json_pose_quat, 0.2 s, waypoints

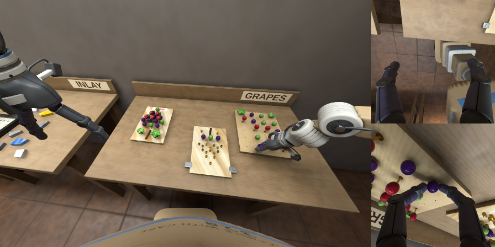R 410 -366 43, 38 3 -92, -49 85 -18, 20, tips 0 -19 147, 0 18 148. L 274 270 320, 0 0 -100, 0 -100 0, 126, tips 0 75 146, 0 -74 147. Base. Camera 97 -1 559, 67 0 -75, -1 -100 0
{"right": {"position": [0.410, -0.366, 0.043], "rotation": [0.190, -0.270, 0.943, -0.041], "gripper": 0.020, "thumb": [0.000, -0.019, 0.147], "index": [0.000, 0.018, 0.148]}, "left": {"position": [0.274, 0.270, 0.320], "rotation": [0.000, -1.000, 0.000, 0.001], "gripper": 0.126, "thumb": [0.000, 0.075, 0.146], "index": [0.000, -0.074, 0.147]}, "base": [0.000, 0.000, 0.000]}

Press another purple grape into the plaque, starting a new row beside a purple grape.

{"right": {"position": [0.410, -0.367, 0.053], "gripper": 0.003, "thumb": [0.000, -0.005, 0.140], "index": [0.000, -0.003, 0.138]}, "left": {"position": [0.274, 0.269, 0.321], "rotation": [0.000, -1.000, 0.000, 0.000]}, "base": [0.000, 0.000, 0.001]}
